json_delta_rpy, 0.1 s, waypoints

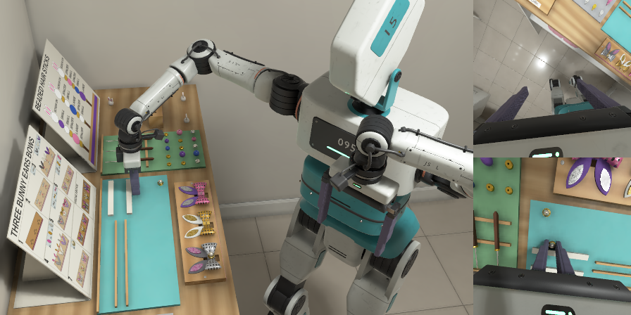R 327 -581 21, 0 0 -100, 66 75 0, 18. L 347 136 358, 0 0 -100, 0 -100 0, 128. Base. Camera 1140 437 1235, -60 -47 -65, -64 77 4

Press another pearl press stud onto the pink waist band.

{"right": {"position": {"x": 0.1, "y": 0.2, "z": 0.1}, "rotation": {"roll": 0.0, "pitch": -0.1, "yaw": 0.0}, "grip": 0.00}, "base": {"forward": 0.1, "left": 0.0, "turn_left": 0.0}}
